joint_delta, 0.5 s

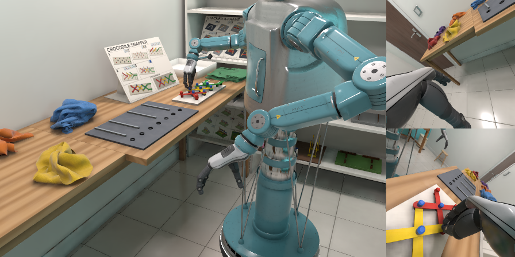R joints -24 58 29 87 101 -74 -81, 312 -516 50, 1 0 -100, 56 83 1, 0, tips 15 39 124, 24 53 126, 6 56 125. L joints -41 75 9 124 22 -38 57, 347 401 27, 0 0 -100, -100 0 0, 96, tips 15 12 123, 21 -106 124, 4 -106 125. Torso joints 309. Base. Camera 540 1181 569, -13 -90 -41, -99 14 0

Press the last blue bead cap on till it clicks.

R510496482487497505490499t501505499i499497499m500497499 L507502495503500495502500 T499
